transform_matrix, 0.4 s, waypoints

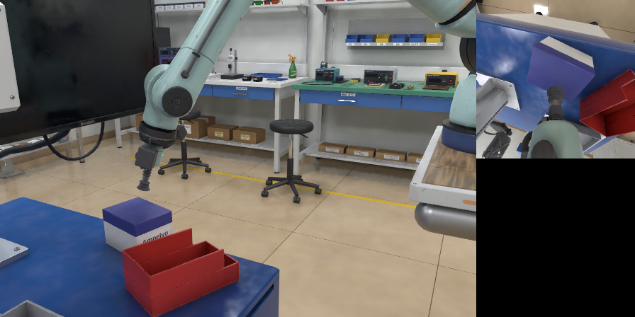R 831 285 118, 25 15 -96, -89 -35 -29, 40. Camera 305 843 395, 47 -84 -28, -87 -49 -1
matrix: 0.383 -0.889 0.250 0.831 -0.923 -0.355 0.152 0.285 -0.046 -0.289 -0.956 0.118; gripper: 0.040

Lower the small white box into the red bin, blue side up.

matrix: 0.377 -0.926 0.012 0.843 -0.926 -0.377 0.007 0.294 -0.002 -0.014 -1.000 0.086; gripper: 0.000
